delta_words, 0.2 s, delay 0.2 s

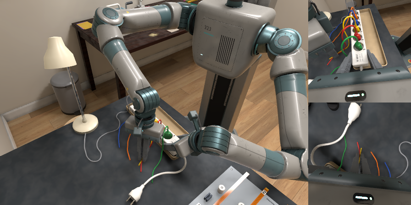R -41 695 468, -6 99 -15, -93 0 38, 6. L 71 667 515, -39 74 54, 81 0 59, 55. Camera 708, 0 66 75, 100 0 0

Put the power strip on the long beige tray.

R left 6 up 1 near 17 tipnear 2 close 6 L up 1 tipaway 1 close 10
